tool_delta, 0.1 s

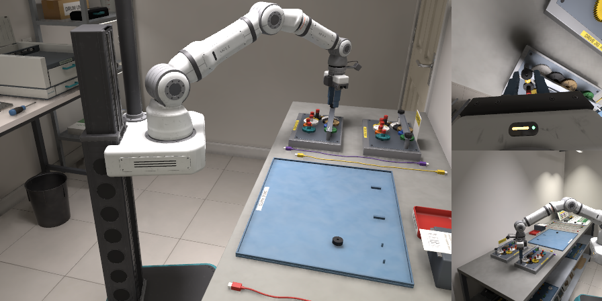R 433 522 1583, -1 100 0, 30 0 -95, 31. Base. Camera 615, 0 42 91, 100 0 0

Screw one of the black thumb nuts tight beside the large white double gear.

R500501501500500501469 B500500500
